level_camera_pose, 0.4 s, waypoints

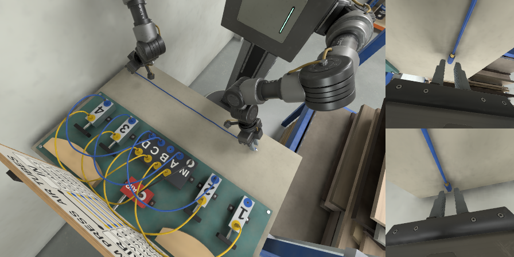R -254 738 665, -52 79 33, -54 0 -84, 21. L 310 737 272, 44 85 -30, 57 -1 82, 21. Base. Camera 768, 6 91 42, 100 -7 0
R437684416448579533446500416021 L578684318544585470557499582021 B500500500

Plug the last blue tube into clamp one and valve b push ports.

R437688416448579532446499416021 L578688318544585470557500582021
